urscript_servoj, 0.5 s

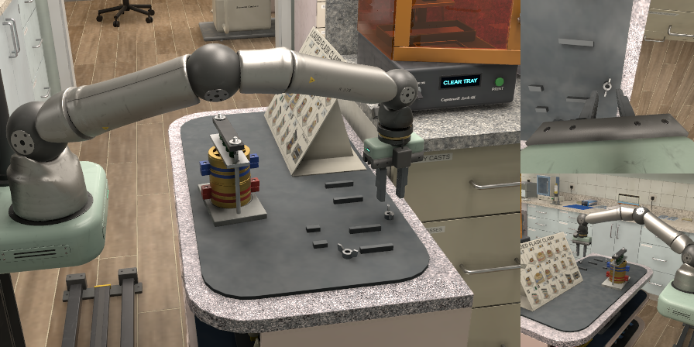R joints 25 66 46 55 -43 74 -87, 725 -78 67, 0 0 -100, 99 17 0, 33. Torso joints 481. Base. Camera 283 -1300 741, 13 89 -44, 99 -15 -3
servoj([0.4409, 1.1434, 0.7957, 0.9563, -0.7420, 1.2862, -1.5250])
rq_move(179)
set_torso([0.481])
set_base([0.000, 0.000, 0.0000])

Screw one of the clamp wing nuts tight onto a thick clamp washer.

servoj([0.4401, 1.1515, 0.7897, 0.9651, -0.7460, 1.2668, -1.5191])
